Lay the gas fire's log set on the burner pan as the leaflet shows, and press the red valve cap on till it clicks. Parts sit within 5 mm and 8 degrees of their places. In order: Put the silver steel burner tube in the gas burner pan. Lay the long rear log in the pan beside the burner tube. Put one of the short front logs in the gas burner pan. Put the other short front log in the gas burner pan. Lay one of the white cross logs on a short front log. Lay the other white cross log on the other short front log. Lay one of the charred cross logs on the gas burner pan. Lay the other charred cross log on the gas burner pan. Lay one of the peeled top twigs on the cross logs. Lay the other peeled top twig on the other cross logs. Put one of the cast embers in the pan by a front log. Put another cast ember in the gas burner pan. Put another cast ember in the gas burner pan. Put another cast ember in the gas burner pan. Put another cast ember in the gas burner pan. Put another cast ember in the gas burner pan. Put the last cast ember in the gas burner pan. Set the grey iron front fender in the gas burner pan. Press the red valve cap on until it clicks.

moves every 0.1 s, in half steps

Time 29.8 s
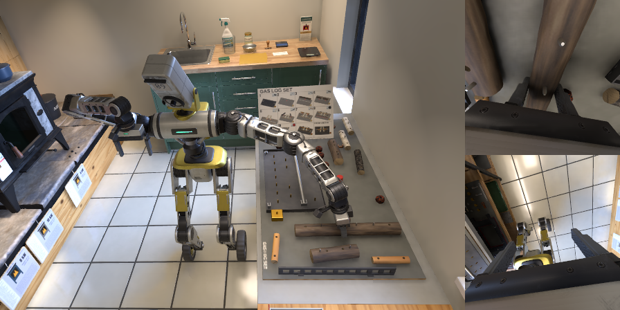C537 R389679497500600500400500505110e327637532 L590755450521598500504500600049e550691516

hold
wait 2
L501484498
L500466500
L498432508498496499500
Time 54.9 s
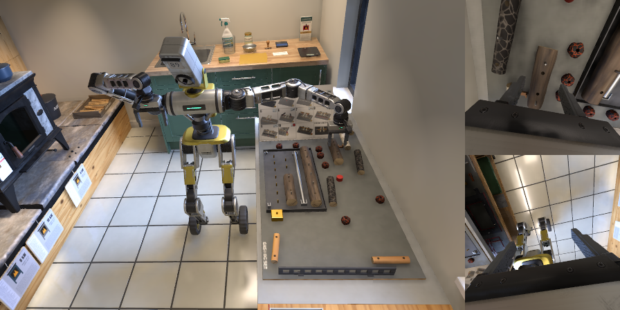C537 R394679553500600500400500504110e332637587 L614738574500600500400500504067e565680626

L501500507
hold
L500500500
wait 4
L502512501501498498500
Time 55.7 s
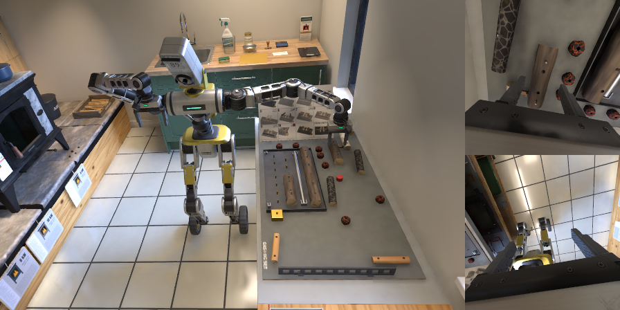C537 R394679553500600500400500504110e332637587 L615739574500600500400500504067e565680626

L501526503
L500544500
L500556500
L500558500
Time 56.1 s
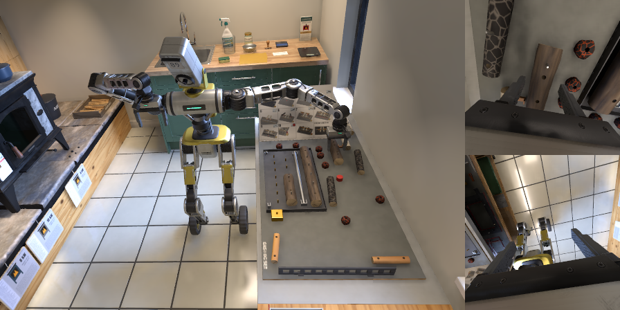C537 R394679553500600500400500504110e332637587 L615749574500600500400500503067e565681626

L500550500
L500536500
L500524500
hold
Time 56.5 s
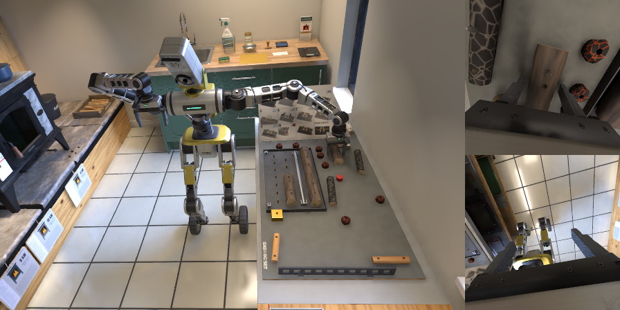C537 R394679553500600500400500504110e332637587 L615756574500600500400500503067e565682624

hold
hold
L500500500500500500460
L500500500500500500460
L500500500500500500460
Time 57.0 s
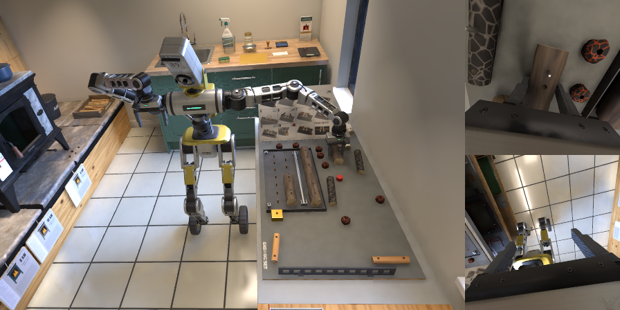C537 R394679553500600500400500504110e332637587 L615756574500600500400500503048e565682624

L500500500500500500490
L500500500500500500490
L500500500500500500490
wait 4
L500484500
L498466499
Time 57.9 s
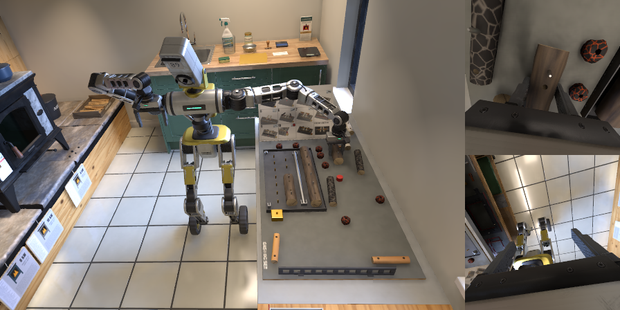C537 R395680553500600500400500504110e332637587 L615754574500600500400500503049e565682624

L490434498
L476408495
L447408490
L417428483e489490541
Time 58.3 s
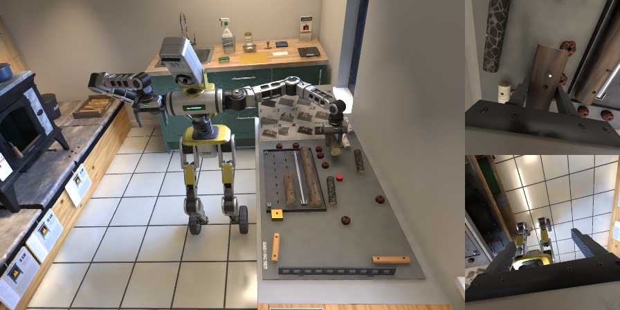C537 R395679553500600500400500504110e332637587 L607737573501600500400501503049e564679630

L392458475e490494535
L380480474e492496527
L373494473e494502522
L373498473
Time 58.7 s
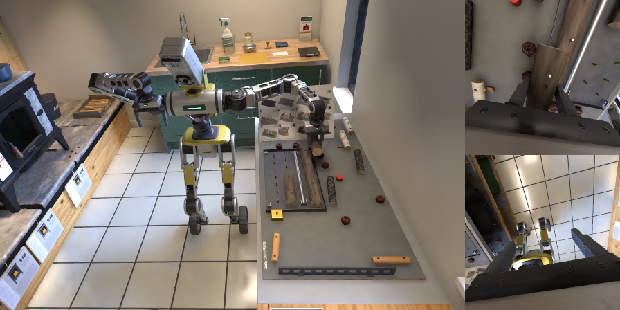C537 R395679553500600500400500504110e332637587 L582733567501600500400501503049e562678636

L373502473
L373504473
L380516472
L396534477
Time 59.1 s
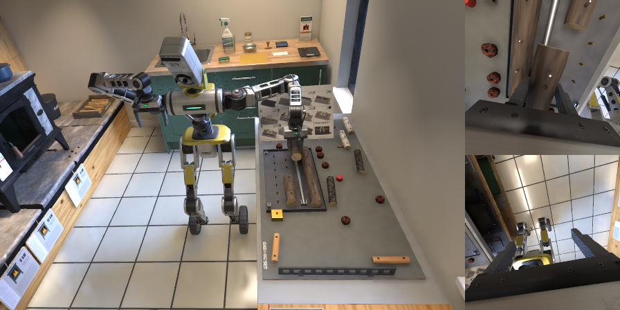C537 R394680553500600500400500504110e332637587 L557735561501600500400501503049e563678634

L427552485
L460558492
L482548496
L492530498
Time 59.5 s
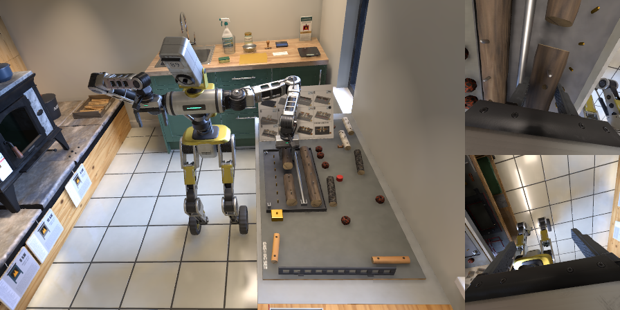C537 R395679553500600500400500504110e332637587 L549746560500600500400500503049e564678629

L498512499
L500502500
hold
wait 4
L499508502
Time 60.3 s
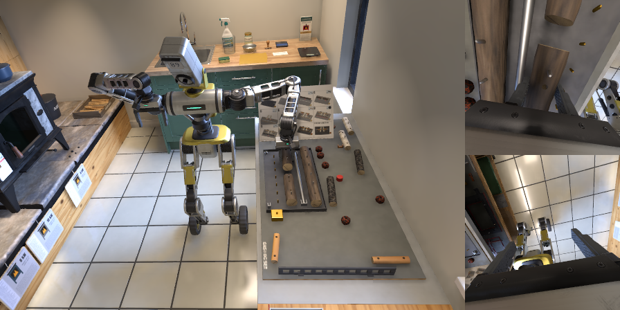C537 R394679553500600500400500504110e332637587 L549747560500600500400500503049e564678629

L498518504502502501500e502508501
L498524504
L500524500
L500522500
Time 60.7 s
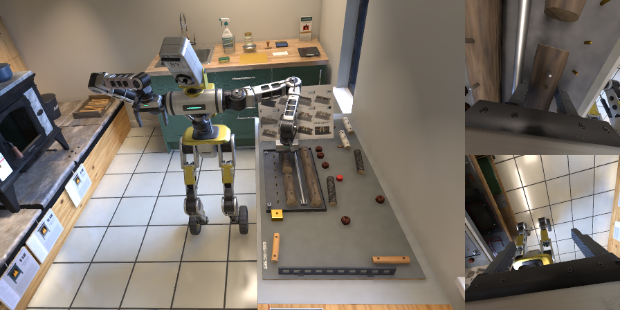C537 R394679553500600500400500504110e332637587 L549753560500600501400500504049e564679628

L500518500
L500510500
hold
hold
L500500500500500500511
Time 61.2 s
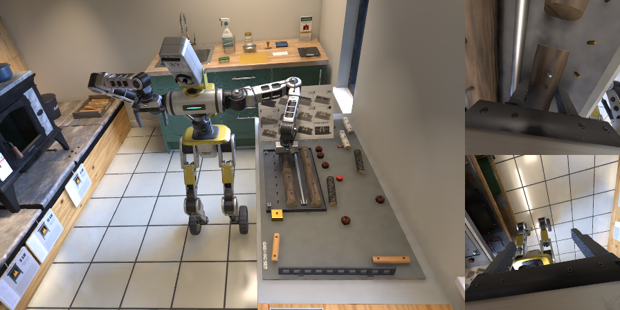C537 R394680553500600500400500504110e332637587 L549755560500600500400500504049e565679627

hold
hold
hold
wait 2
L500484500
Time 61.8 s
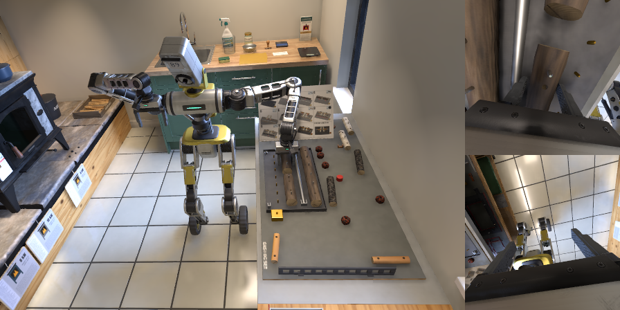C537 R394680553500600500400500504110e332637587 L549755560500600501400500504060e565679627

L502466501
L513440506501500498500
L531426515503500499500
L562440532505500498500
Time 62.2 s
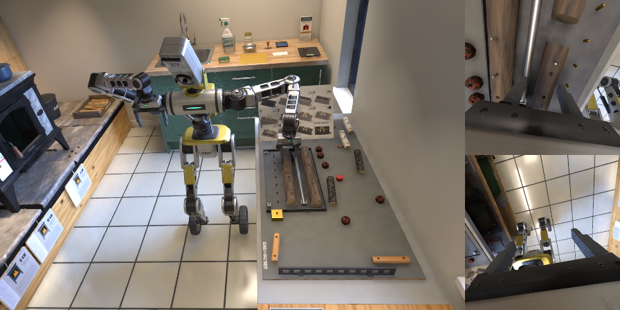C537 R394680553500600500400500504110e332637587 L553742562501600501400501504060e564678631

L592466548506500496497e486496544
L610488557509500495500
L618498560510500494500
L619500561510500494500
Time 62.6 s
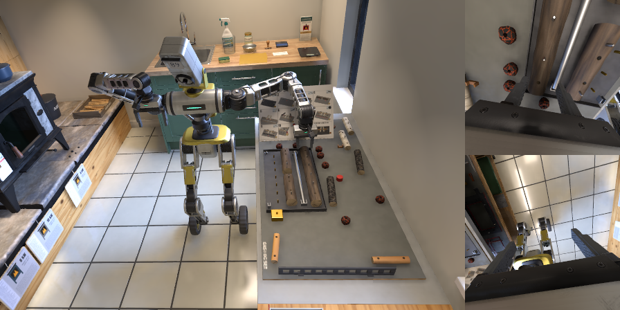C537 R394680553500600500400500504110e332637587 L576739574504600507400504505057e561676640

L619500561508498493500
L619500561508498493500e497498507
L621500562508500493497e501502498
L621500562508500493500e506504487
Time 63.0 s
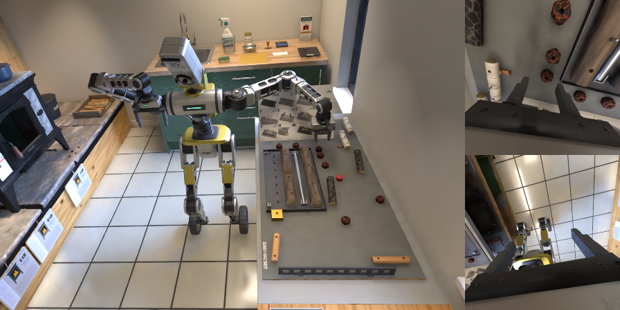C537 R394679553500600500400500504110e332637587 L602739588508599513400507504054e560675642

L619500561508500493500
L614500558510500494500
L609500554508500493500
L594502545507500494500
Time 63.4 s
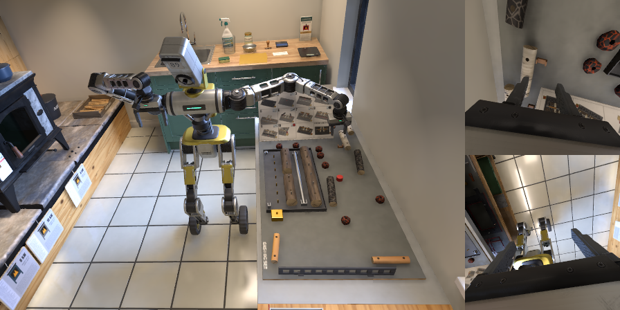C537 R394679553500600500400500504110e332637587 L625739600511598518401510504054e562676635

L572506534505500494500
L543514521
L520518509
L506514501
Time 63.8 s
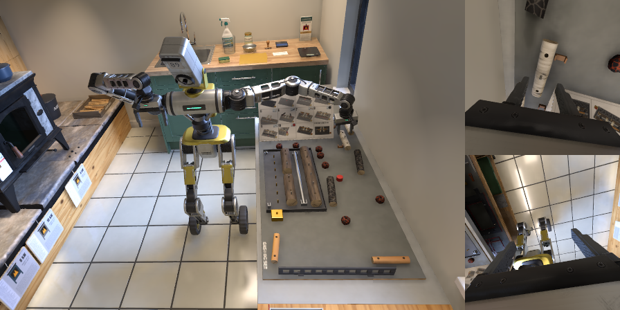C537 R394679553500600500400500504110e332637587 L633742604513597520401512504054e564679629

hold
L501500498
hold
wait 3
L500500500502500501500
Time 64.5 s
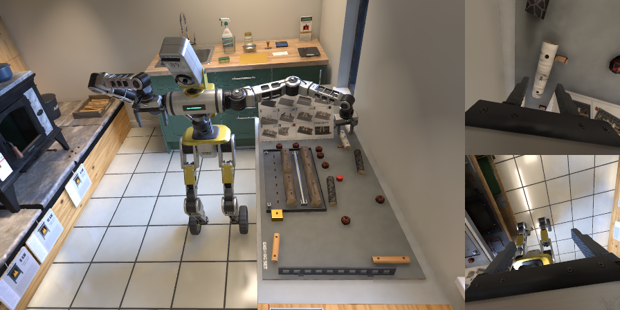C537 R394680553500600500400500504110e332637587 L633742604513597520401512504054e564679629

L500502500
L502510501
L503520504500498500500
L504536506
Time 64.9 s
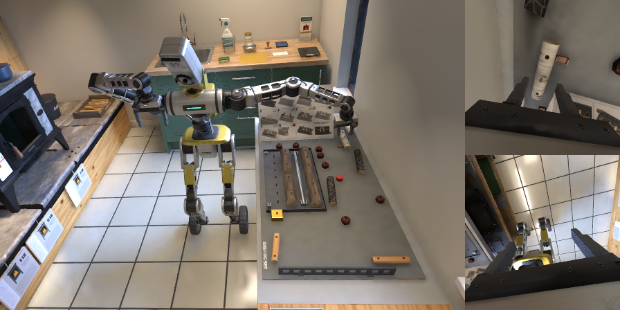C537 R394679553500600500400500504110e332637587 L633745604513597521401512504054e564679628

L505548509
L506550510
L506542510
L504530506
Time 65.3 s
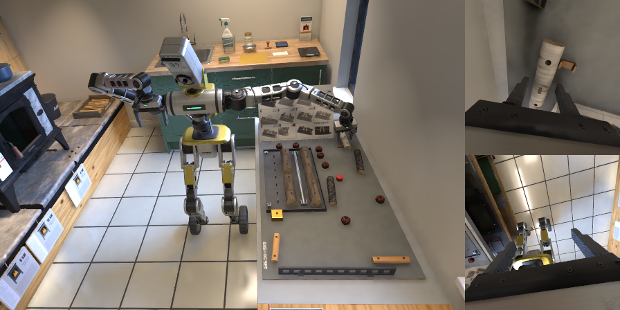C537 R394679553500600500400500504110e332637587 L635755606513597521401512504054e565682625

L503518504
L501508503
hold
hold
hold
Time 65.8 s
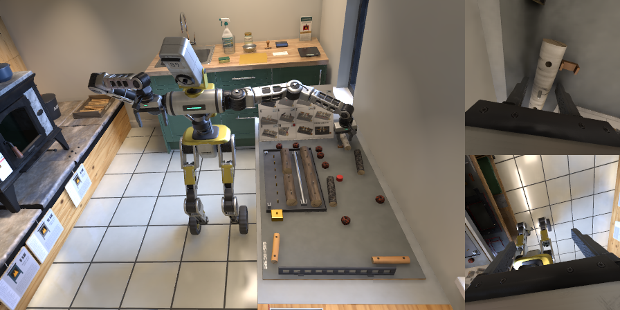C537 R394679553500600500400500504110e332637587 L635756607513597521401512504054e565682625

L500500500500500500460
L500500500500500500460
L500500500500500500461
hold
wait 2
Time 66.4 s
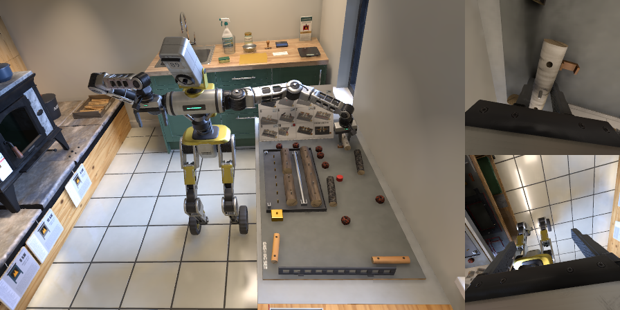C537 R394680553500600500400500504110e332637587 L635756607513597521401512504033e565682625

L500484500
L500464500
L500432500
L498406499
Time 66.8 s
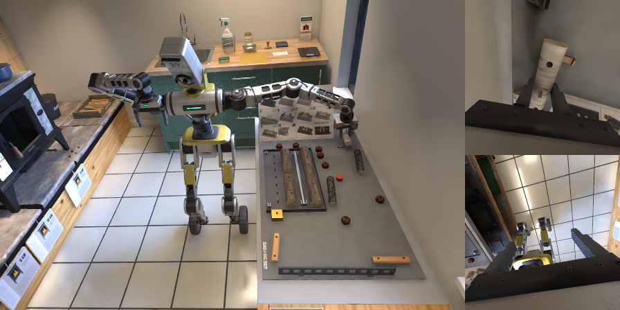C537 R395679553500600500400500504110e332637587 L635746606513597521401512504033e565680627

L492394494500496500500
L480402486500488500500
L453432464497474501500
L426464441495460502500
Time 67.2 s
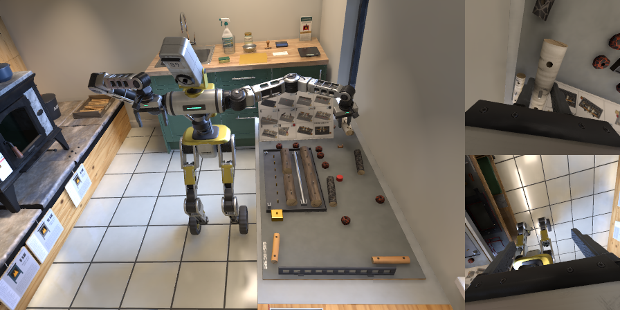C537 R394679553500600500400500504110e332637587 L628729601510597521401512490033e563675631

L406486427495450502500e496500514
L398496421495444502500e500508504
L395500417495442502500
L394502416496440503500
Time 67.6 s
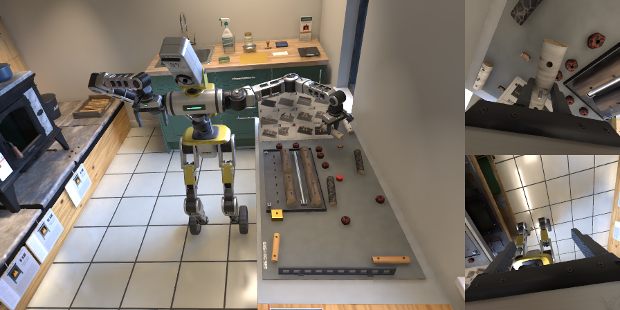C537 R394679553500600500400500504110e332637587 L607727585502598519413511452033e563676632

L392502415498440504500
L393500414498442504500
L392500415500442504500
L392502415502440505500
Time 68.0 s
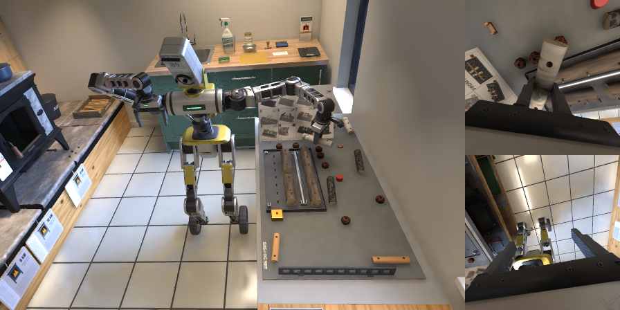C537 R394679553500600500400500504110e332637587 L585727567492598518441510420033e565678626

L394502416504442506500
L398500421505444504500
L413504432505452504500
L431510445503462504500
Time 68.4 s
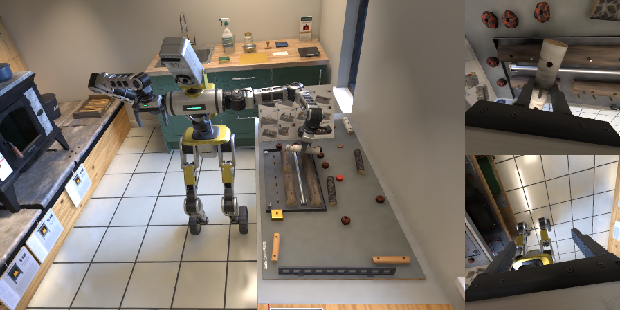C537 R394680553500600500400500504110e332637587 L565728551483597516474511404033e566681615

L456530466502476501500
L479548483502488501500
L493546497
L498530499
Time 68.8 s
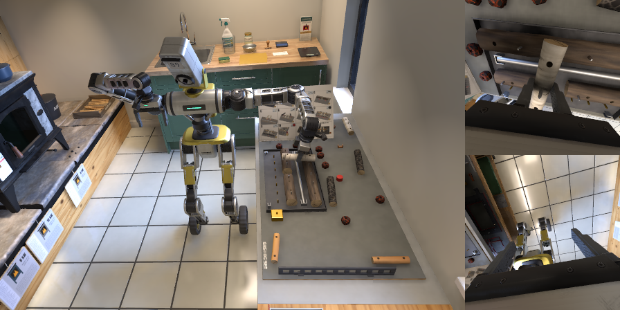C537 R395679553500600500400500504110e332637587 L561737548481597516482513402033e566682611

L500514500
hold
hold
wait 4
L498506499498502499500
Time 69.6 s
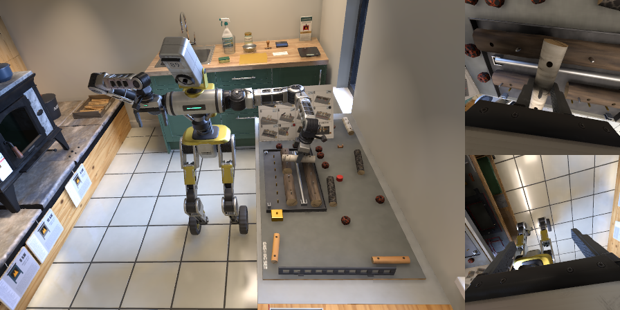C537 R394679553500600500400500504110e332637587 L561738548481597516482512402033e566682611

L498514499
L498520499
L500522500
L500520500
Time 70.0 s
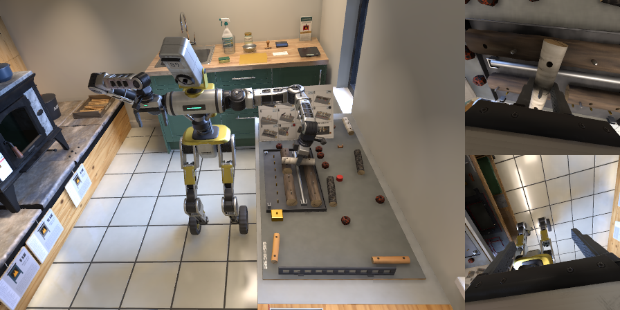C537 R394680553500600500400500504110e332637587 L561742548481597515481512402033e566682611

L500516500497500501500
L500508500
hold
L500500500
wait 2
L500502500501500498512
